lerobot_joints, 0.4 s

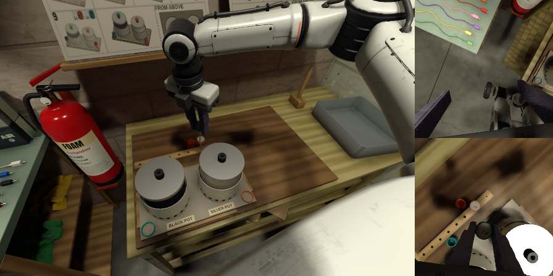R joints 105 33 -105 95 93 -87 120, 503 -185 960, 9 -15 -98, -86 -51 0, 30. L joints 145 68 -111 106 -62 114 -115, 350 360 1158, 0 0 -100, 42 -91 0, 128. Torso joints 360. Base. Head -26 47. Camera 142 -35 1329, 61 -30 -73, -44 -90 0
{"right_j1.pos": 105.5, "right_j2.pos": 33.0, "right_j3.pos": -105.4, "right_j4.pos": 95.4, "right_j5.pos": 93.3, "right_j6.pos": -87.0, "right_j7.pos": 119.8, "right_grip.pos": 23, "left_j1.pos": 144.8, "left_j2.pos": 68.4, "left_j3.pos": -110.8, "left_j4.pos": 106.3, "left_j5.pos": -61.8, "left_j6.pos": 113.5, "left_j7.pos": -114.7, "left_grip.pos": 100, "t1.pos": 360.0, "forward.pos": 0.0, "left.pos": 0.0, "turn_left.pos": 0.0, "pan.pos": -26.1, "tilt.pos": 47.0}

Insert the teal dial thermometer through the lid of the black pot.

{"right_j1.pos": 110.4, "right_j2.pos": 24.2, "right_j3.pos": -101.6, "right_j4.pos": 98.3, "right_j5.pos": 100.4, "right_j6.pos": -91.1, "right_j7.pos": 130.7, "right_grip.pos": 20, "left_j1.pos": 144.9, "left_j2.pos": 68.4, "left_j3.pos": -110.7, "left_j4.pos": 106.3, "left_j5.pos": -61.7, "left_j6.pos": 113.6, "left_j7.pos": -114.7, "left_grip.pos": 100, "t1.pos": 359.4, "forward.pos": 0.0, "left.pos": 0.0, "turn_left.pos": 0.0, "pan.pos": -26.1, "tilt.pos": 47.0}
